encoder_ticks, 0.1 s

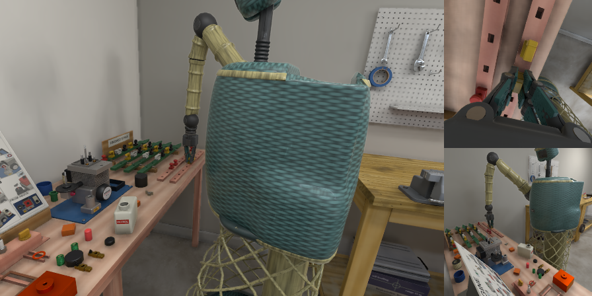R joints 138 14 -16 129 5 -7 52, 520 -397 42, 0 0 -100, -98 -21 0, 12. Torso joints 652. Base. Camera -151 749 529, 36 -88 -29, -91 -40 7
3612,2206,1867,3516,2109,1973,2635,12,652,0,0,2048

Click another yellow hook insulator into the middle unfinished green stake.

3623,2202,1864,3519,2109,1965,2635,0,652,0,0,2048
